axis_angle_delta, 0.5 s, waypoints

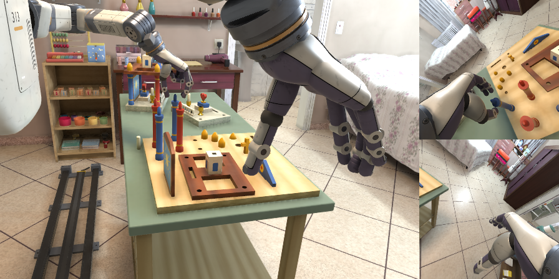R 484 -419 287, 0 0 -100, 100 0 0, 96, tips 15 -12 123, 21 106 124, 4 106 125, -13 107 122, -28 104 102. L 467 296 177, 0 0 -100, -100 0 0, 36, tips 15 -21 124, 24 -71 126, 6 -72 126, -10 -40 66, -21 -39 60. Base. Camera 294 -704 439, 26 89 -38, 96 -26 5

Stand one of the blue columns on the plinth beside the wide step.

right position: 0.0 0.0 0.0
left position: 0.0 0.0 -4.5; rotation: 0.91 -0.30 0.28 0.1; gripper: 1.8; thumb: 0.0 -0.8 0.0; index: 0.0 1.1 0.0; middle: 0.0 1.1 0.0; ring: 0.0 0.0 0.0; little: -0.1 0.0 -0.1
base: 0.0 0.0 0.0
